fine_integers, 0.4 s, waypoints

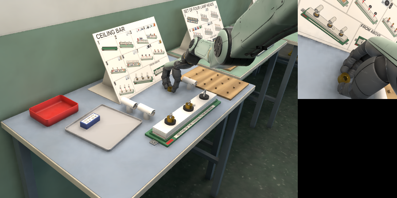R 603 -503 19, 0 0 -100, 93 -38 0, 21, tips 20 34 148, 31 75 150, 9 74 150, -14 52 68. Base. Camera 57 527 624, 47 -73 -50, -82 -57 7
60340,-50328,1879,-26079,-17501,-31,2111,1993,3411,14840,3104,7480,14995,868,7385,14981,-1364,5210,6775,0,0,0

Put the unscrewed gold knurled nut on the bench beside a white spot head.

60163,-50233,2852,-26225,-17274,-31,3858,1987,2463,14832,3105,8645,14989,875,8484,14984,-1364,5010,7375,-4,2,-4
